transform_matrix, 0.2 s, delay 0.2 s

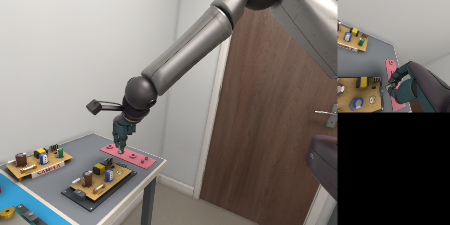R 657 -36 95, 2 -9 -100, 74 -67 8, 8, tips 15 37 123, 23 59 125, 6 61 125, -10 42 56, -22 42 51. Camera 388 404 358, 26 -93 -26, -95 -30 12
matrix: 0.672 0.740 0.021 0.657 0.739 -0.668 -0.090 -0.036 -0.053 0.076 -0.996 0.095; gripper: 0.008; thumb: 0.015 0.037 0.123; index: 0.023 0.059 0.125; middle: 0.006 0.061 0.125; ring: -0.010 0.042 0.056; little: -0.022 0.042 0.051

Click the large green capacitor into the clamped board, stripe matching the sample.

matrix: 0.882 0.472 -0.019 0.640 0.468 -0.878 -0.099 -0.004 -0.063 0.079 -0.995 0.073; gripper: 0.000; thumb: 0.018 0.060 0.112; index: 0.021 0.047 0.121; middle: 0.005 0.048 0.119; ring: -0.011 0.042 0.057; little: -0.021 0.042 0.051
